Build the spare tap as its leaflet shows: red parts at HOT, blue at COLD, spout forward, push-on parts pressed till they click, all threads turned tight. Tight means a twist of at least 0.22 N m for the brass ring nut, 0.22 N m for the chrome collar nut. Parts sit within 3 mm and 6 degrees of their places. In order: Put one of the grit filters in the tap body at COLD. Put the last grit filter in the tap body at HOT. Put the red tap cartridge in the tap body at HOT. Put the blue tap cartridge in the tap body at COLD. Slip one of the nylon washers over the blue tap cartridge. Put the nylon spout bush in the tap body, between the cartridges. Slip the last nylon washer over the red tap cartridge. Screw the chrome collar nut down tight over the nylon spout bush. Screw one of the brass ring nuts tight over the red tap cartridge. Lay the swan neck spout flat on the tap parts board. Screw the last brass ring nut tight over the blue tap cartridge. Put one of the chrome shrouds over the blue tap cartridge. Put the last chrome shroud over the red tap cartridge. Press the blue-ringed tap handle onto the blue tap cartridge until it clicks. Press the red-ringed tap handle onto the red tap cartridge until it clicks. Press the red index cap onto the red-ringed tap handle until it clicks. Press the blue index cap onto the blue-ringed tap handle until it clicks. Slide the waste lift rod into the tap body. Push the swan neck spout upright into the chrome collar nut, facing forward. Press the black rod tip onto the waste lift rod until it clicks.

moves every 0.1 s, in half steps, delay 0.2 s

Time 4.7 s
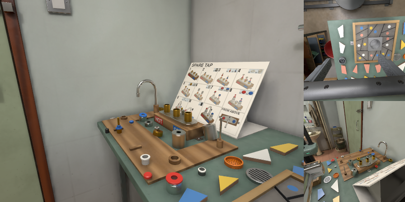C513 R562497258500600500450500587110e485415217

hold
B500503502
B500510507
B501520513
B502530520
B502538526
B503546532
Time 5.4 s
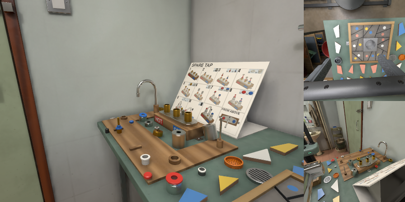C513 R556497269500600500447500585110e481415225

B505553536
B507559539
B509562542
B512564544
B514565545
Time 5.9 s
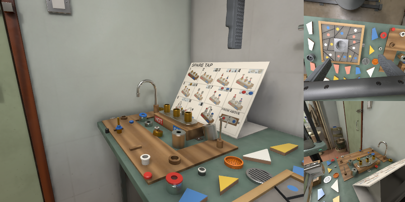C513 R535497305500600500437500578110e467415248

B516563544
B518560542
B518556540
B519551536
B518544532
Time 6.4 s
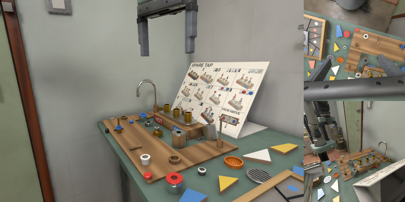C513 R504497351500600500425500566110e446415283

B515536527
B513528522
B510520515
B506511509
hold
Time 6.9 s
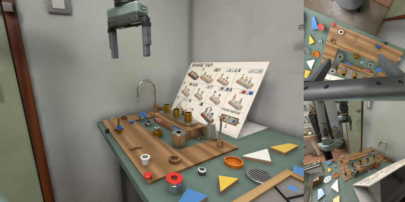C513 R483497378500600500418500557110e432415307

hold
hold
hold
hold
hold
R520502486
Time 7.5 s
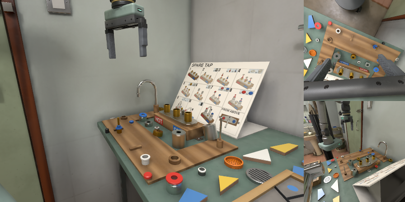C513 R481497380500600500417500556110e430415310

R540510470
R557530457
R568548452500500500460
R571560449500502500460
R570564448500502500460
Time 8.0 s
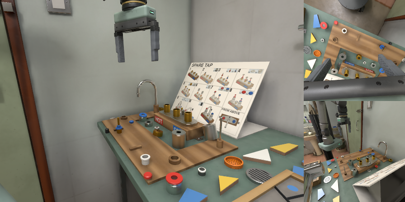C513 R491502373500600500417500556109e432415310

R569568450500502500464
R568570452
R564574454
R561576455
R557582457501502498500
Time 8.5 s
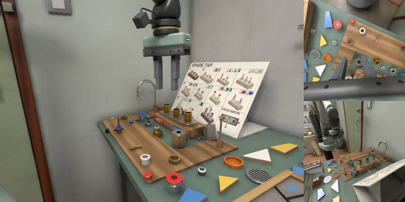C513 R512523358499600500418499558034e443420321

R553586461
R545590466
R540594470
R529594478498502499500e558544536
R520586486e549542531
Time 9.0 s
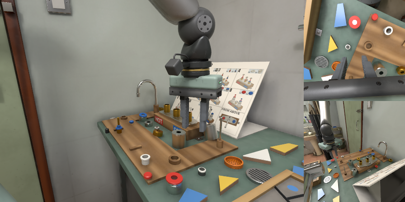C513 R525545349500600500419499558034e456427329

R510564494e536532518
R505540496e522520510
R500518500e509508505
Re502502501
hold
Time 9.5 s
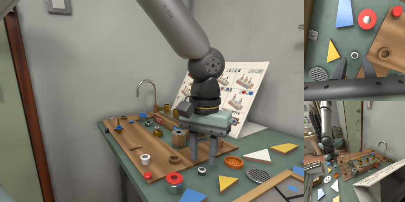C513 R529563346500600500419500559034e469438336

hold
R498514499
R498528499
R497530501
R499522502
R500512500
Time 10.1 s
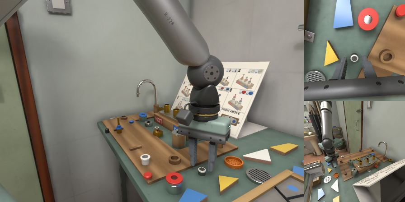C513 R528567346500600500419500559034e470439337

hold
hold
R500500500502500501480
hold
hold
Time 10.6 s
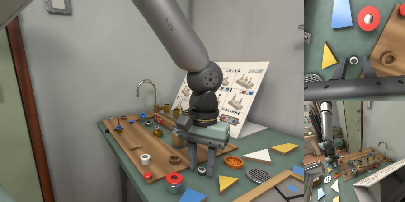C513 R528570346500600500419500559018e472441337

hold
R500498500
R500488500
R500476500
R500474500
R500480500
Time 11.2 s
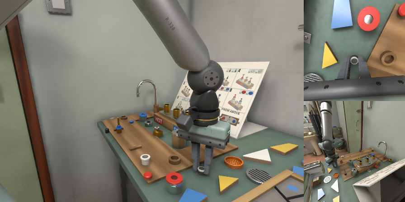C513 R528568346500600500419499559017e471440337

R500490500
hold
hold
R501478510
R503454527
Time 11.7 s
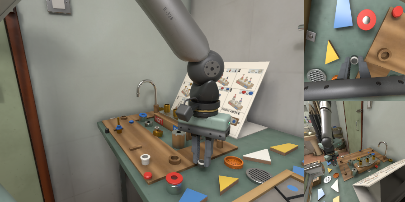C513 R528564346500600500419499559017e469438336

R503446558
R505450582e468500530
R506458596
R507466604
R507472604
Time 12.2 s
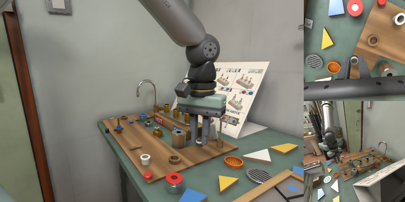C513 R529553357500600500419500559017e463436339

R505476607
R506482608
R507486606
R508494602
R507500592
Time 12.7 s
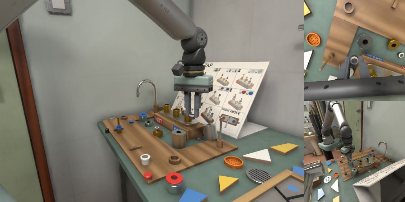C513 R531545387500600500419500559017e461443350

R505510563
R503514534
R501510514
hold
hold
